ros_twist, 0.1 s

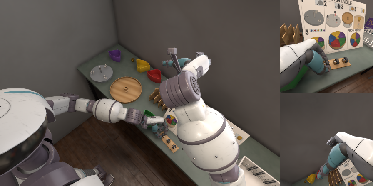R 610 -45 586, 41 74 -54, 88 -48 1, 119, tips 21 -14 152, 30 130 154, 6 130 154. L 527 -99 30, -4 -61 -79, -100 7 0, 11, tips 21 -35 153, 23 -79 155, 9 -54 93. Base. Camera 173 -271 1024, 39 42 -82, 73 -68 -1

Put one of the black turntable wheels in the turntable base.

right_twist: {linear: {x: 0.000, y: 0.000, z: 0.000}, angular: {x: 0.00, y: 0.00, z: 0.00}}
right_gripper: {position: 0.119}
right_thumb: {thumb_x: 0.000, thumb_y: 0.000, thumb_z: 0.000}
right_index: {index_x: 0.000, index_y: 0.000, index_z: 0.000}
right_middle: {middle_x: 0.000, middle_y: 0.000, middle_z: 0.000}
left_twist: {linear: {x: 0.000, y: 0.000, z: 0.000}, angular: {x: 0.00, y: 0.00, z: 0.00}}
left_gripper: {position: 0.000}
left_thumb: {thumb_x: 0.005, thumb_y: -0.029, thumb_z: -0.011}
left_index: {index_x: 0.005, index_y: 0.023, index_z: -0.011}
left_middle: {middle_x: 0.000, middle_y: 0.000, middle_z: 0.000}
cmd_vel: {linear: {x: 0.000, y: 0.000}, angular: {z: 0.00}}
